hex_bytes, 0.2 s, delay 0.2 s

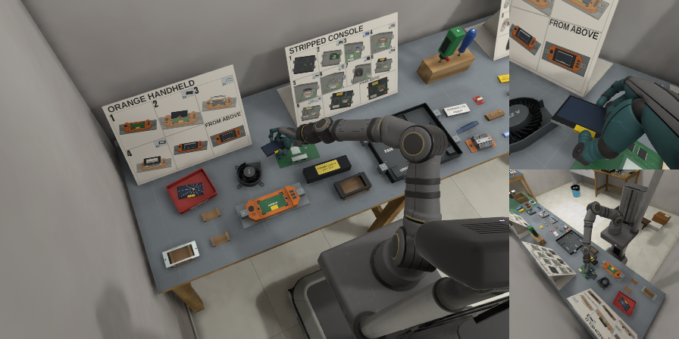R 57 1182 688, -49 81 -32, -50 4 87, 26, tips 13 14 91, 13 67 91, 5 37 53. Base. Camera 1244, -1 89 46, 100 1 0

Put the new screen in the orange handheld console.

8936A788A7F97FC851DE7800800800800800800800800800800800800
